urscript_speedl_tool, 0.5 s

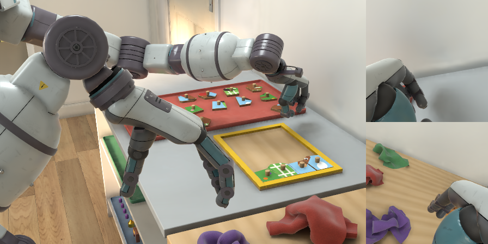R -30 390 636, 0 100 0, 99 0 -12, 119, tips 21 -14 152, 30 130 154, 6 130 155. L 310 605 1384, 3 100 2, -66 4 -75, 9, tips 24 -37 133, 26 -79 136, 9 -55 93. Base. Camera 654, -2 41 91, 100 4 0

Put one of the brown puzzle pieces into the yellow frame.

speedl(in_tool([0.000, 0.000, 0.000, 0.00, 0.00, 0.00]), a=5) # right
rq_move(0) # right
set_thumb([0.000, 0.000, 0.000]) # right
set_index([0.000, 0.000, 0.000]) # right
set_middle([0.000, 0.000, 0.000]) # right
speedl(in_tool([-0.128, -0.133, 0.005, -0.01, -0.02, -0.69]), a=5) # left
rq_move(234) # left
set_thumb([0.000, 0.000, 0.000]) # left
set_index([0.000, 0.000, 0.000]) # left
set_middle([0.000, 0.000, 0.000]) # left
set_base([0.000, 0.000, 0.000])
